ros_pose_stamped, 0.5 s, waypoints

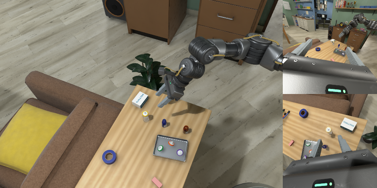R 702 -146 146, 48 37 -80, 54 -84 -6, 52. L 514 329 291, 61 -79 -7, -79 -60 -13, 110. Camera 460 371 1033, 30 -47 -83, -90 -44 -8
right_pose: {position: {x: 0.7021, y: -0.1462, z: 0.1459}, orientation: {x: -0.913, y: -0.256, z: -0.296, w: 0.117}}
right_gripper: {position: 0.0518}
left_pose: {position: {x: 0.5141, y: 0.3291, z: 0.2907}, orientation: {x: 0.635, y: -0.364, z: 0.631, w: 0.257}}
left_gripper: {position: 0.1100}

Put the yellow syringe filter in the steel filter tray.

right_pose: {position: {x: 0.7425, y: -0.1058, z: 0.0844}, orientation: {x: -0.940, y: -0.235, z: -0.239, w: 0.060}}
left_pose: {position: {x: 0.5138, y: 0.3291, z: 0.2906}, orientation: {x: 0.634, y: -0.364, z: 0.631, w: 0.257}}
